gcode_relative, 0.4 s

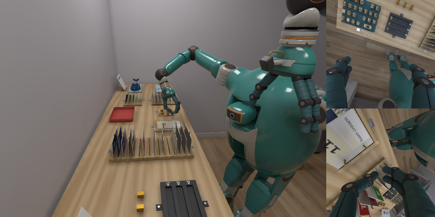R 318 -327 141, -17 52 -84, -67 57 48, 8, tips 0 -13 146, 12 12 146, -12 12 146. L 328 292 407, 0 0 -100, 0 -100 0, 126, tips 0 75 145, 12 -74 147, -12 -74 147. Base. Camera 707 560 580, -31 -86 -40, -94 34 0

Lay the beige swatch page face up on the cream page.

T1 G91 G1 X2.4 Y66.5 Z5.8 A-14.9 B-6.5 C15.3 S8.0
